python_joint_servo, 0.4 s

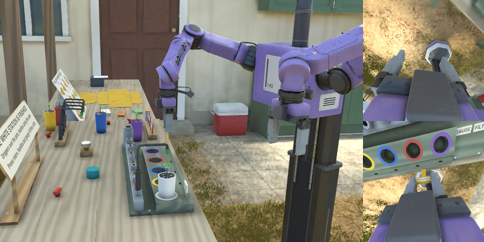R joints 115 33 53 91 -44 -82 91, 538 -172 166, -3 0 -100, -35 -94 1, 39. L joints 161 47 8 105 -30 -80 41, 472 381 259, 0 0 -100, 0 -100 0, 94. Torso joints 833. Base. Camera 1264 1130 626, -50 -82 -28, -86 51 2
right.servo_j([1.999, 0.574, 0.929, 1.589, -0.763, -1.438, 1.588])
right.gripper.move(0.039)
left.servo_j([2.810, 0.827, 0.148, 1.830, -0.520, -1.400, 0.714])
left.gripper.move(0.094)
torso.move(0.833)
base.move(0.000, 0.000, 0.000)

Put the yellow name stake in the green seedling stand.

right.servo_j([1.841, 0.125, 1.024, 1.127, -0.630, -1.504, 1.635])
right.gripper.move(0.034)
left.servo_j([2.811, 0.828, 0.148, 1.830, -0.518, -1.402, 0.713])
